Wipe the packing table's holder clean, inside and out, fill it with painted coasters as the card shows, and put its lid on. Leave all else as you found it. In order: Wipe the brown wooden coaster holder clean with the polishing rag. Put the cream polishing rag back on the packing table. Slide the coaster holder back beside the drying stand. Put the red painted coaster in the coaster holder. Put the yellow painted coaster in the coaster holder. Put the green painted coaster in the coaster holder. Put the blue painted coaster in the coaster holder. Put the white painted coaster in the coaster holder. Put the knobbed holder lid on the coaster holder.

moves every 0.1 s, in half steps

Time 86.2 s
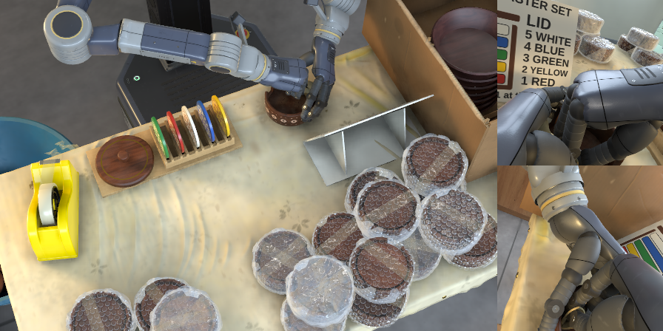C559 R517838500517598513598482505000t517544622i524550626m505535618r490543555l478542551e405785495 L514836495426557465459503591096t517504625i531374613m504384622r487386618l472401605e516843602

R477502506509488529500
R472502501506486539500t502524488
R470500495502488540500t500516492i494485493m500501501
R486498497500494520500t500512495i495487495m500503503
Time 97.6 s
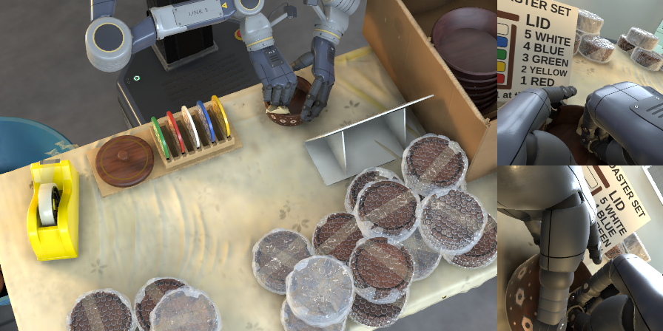C559 R508840489493594465558476422000t518544622i525551626m505534618r490543556l478542551e423796498 L514836495426557465459502591096t517504625i531374613m504384622r488387619l472401605e516843602

R490500523531492511500t501521489i493482492m500499500r500500499e488496497
R497502514537476511500t500517492i494484493m500501500e469490493
R499502510541468512500t500520490i493482492m500498498
R503502510541464508500t501523488i493480491m499497497
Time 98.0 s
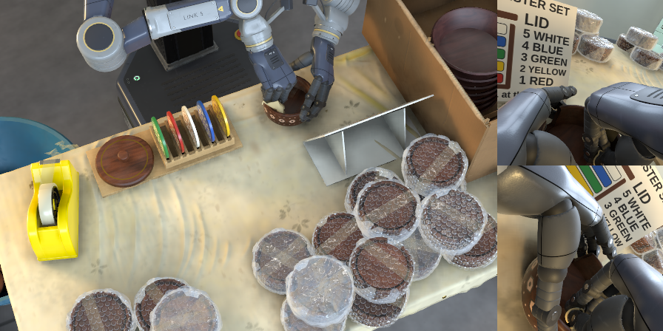C559 R507840493488599489569500428000t517544622i524551626m505536619r490543555l478542551e418795497 L513836495426557466460502591096t517504625i531374613m505384623r488387619l472401605e516843602

R507502511538458500500t502524487i493479490m499496497
R513504509535454489500
R518504506534452485500i492481491
R520504506530456481500
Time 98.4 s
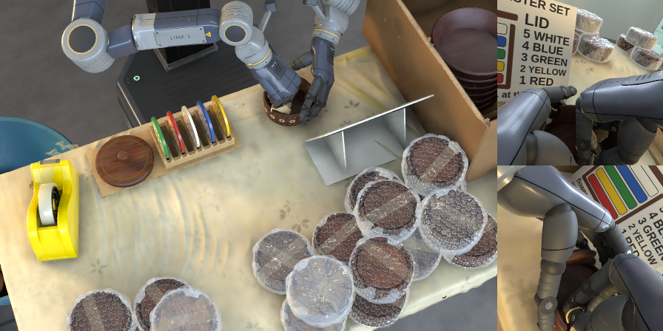C559 R509841496493599512589512456000t518544622i526550626m505536619r490543555l478542551e412797498 L513836495426557465459502591096t517504625i531374613m505384622r488387619l472401605e516843602

R528506507511480465500
R533506507493508449500e454566538
R536506503479518444500
R535504495469518447500
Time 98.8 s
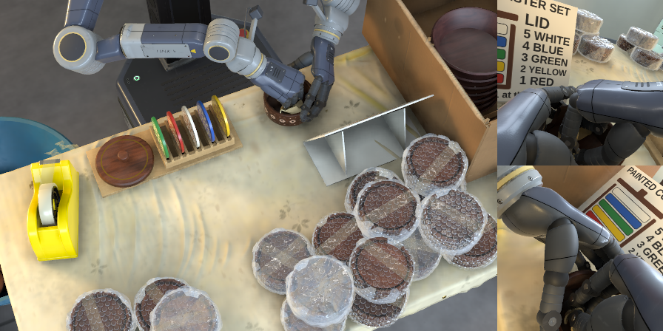C559 R517841496524596510589482459000t517544622i526550626m505536619r490543555l478542551e404810505 L513836495426557465459503591096t517504625i531374613m505384622r488387619l472401605e516843602

R521504486463518464500
R508506477459520482500
R493504471464528503500m500497499
R481502472472530516500
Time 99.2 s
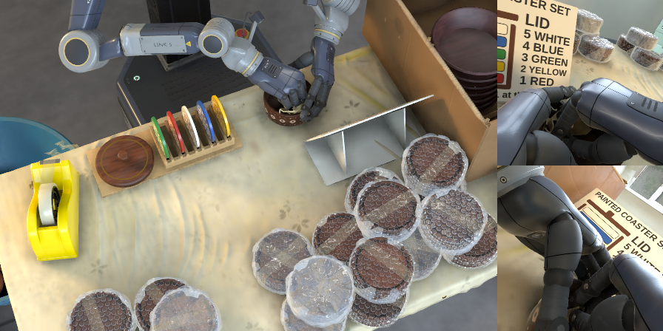C559 R520841491537590479578457454000t517544622i526550626m504535618r490543555l478542551e404825518 L513836495426557465459502591096t517504625i531374613m505384622r488387619l472401605e517843602

R477500486488502521500
R480500502504466522500
R479500508516456528500
R478500516527468537500
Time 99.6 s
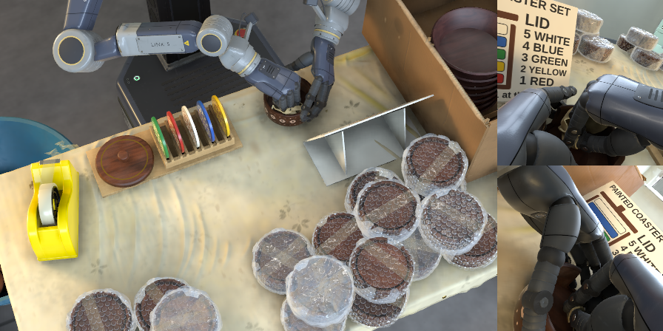C559 R515841489524595483590471466000t517544622i526550626m505535618r490543555l478542551e402814509 L513836495426557465459502591096t517504625i531374613m505384622r488387619l472401605e517843602

R482498522530488541500
R486496519525512534500e540448464
R489498515518530528500t501518491i493484493m499500500e540466478
R489498511512536525500t500510496i494488495m500503502e542474484
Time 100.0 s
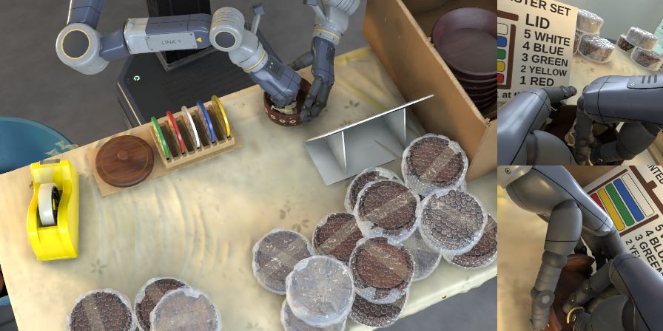C559 R510841494499600502591501459000t517544622i526550626m504535619r490543555l478542551e409802500 L513836495426557465459502591096t517504625i531374613m505384622r488387619l472401605e517843602

R491500509510532521500t500507498i495489496m501505503
R496500504
R498500502502504504500t500508497i497488495
Rt500511495i495486494m500502501
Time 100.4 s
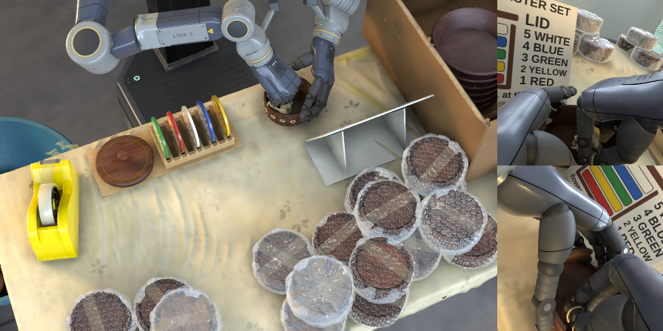C559 R509840495490599507584512447000t517545622i526552626m505536619r490543555l478542551e414800499 L513836495426557465459503591096t517504625i531374613m505384622r488387619l472401605e516843602

Rt500514493i494484493m500501500
Rt501517491i493482492m500499499
Rt502518491i494481492m500498499
Rt502521489i493480491m500497499
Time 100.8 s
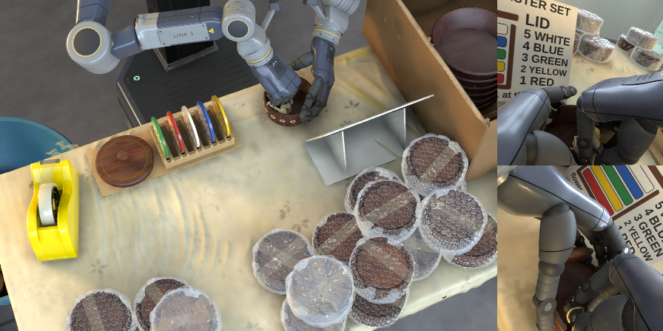C559 R509840495490599507584512447000t517545622i525551626m505535619r490543555l478542551e414799499 L513836495426557465459502591096t517504625i531374613m505384622r488387619l472401605e516843602

Rt502523487m500497498
R502500502502494498500t501517492i494484493m500501500
R510504505517474490500t500509496i495488495m501504502
R515504509528458481500t500506497i496489495m501505503
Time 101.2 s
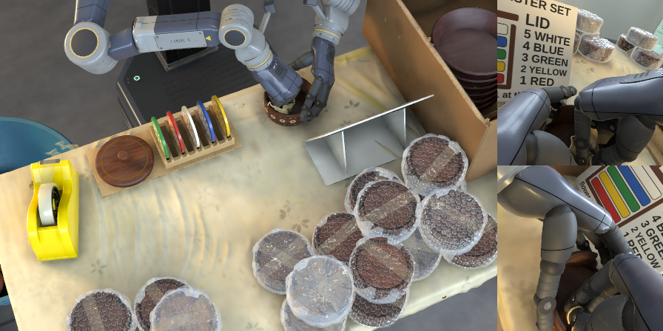C559 R510841496494599514590512459000t517545622i525551626m504536619r490543555l478542551e413801499 L514836495426557465459503591096t517504625i531374613m505384622r488387619l472401605e517843602

R521502516519470474500t501510496i496486494m501503502
R520500520505492472500t501513494i494486494m501501501
R513498515500502482500t501516492i493484493
Rt500508497i496487495m501504503
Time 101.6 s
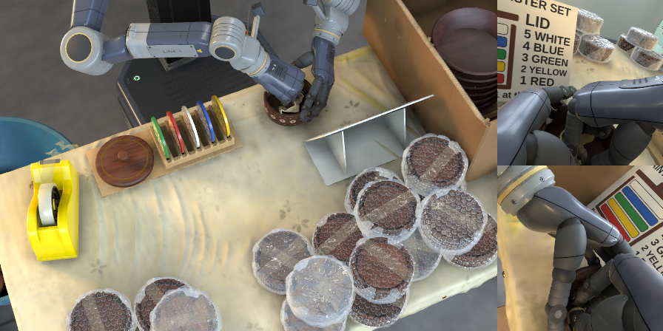C559 R514840499507598519594499466000t517545621i525551626m506534618r490543555l478542551e409807503 L514836495426557465459502591096t517504625i531374613m505384622r488387619l472401605e517843602

Rt501506498i497487495
hold
hold
R500492502492504501500t499503499i497492497m501507504r500500501l500500501
